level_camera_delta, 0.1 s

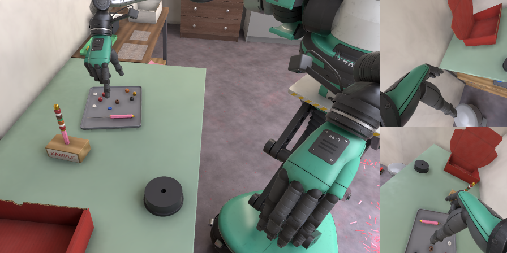R -205 477 765, 21 98 2, -17 6 -98, 72, tips 15 -12 123, 15 106 124, 6 44 75, -10 40 67, -21 39 60. L 166 365 268, 0 100 0, 72 0 69, 96, tips 15 12 123, 21 -106 124, 4 -106 125, -13 -107 122, -28 -104 102. Camera 617, 3 64 77, 100 -5 0

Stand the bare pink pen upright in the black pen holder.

R484528503497482505499t500500500i500500500m500500500r500500500l501500500 L500500500500500500500
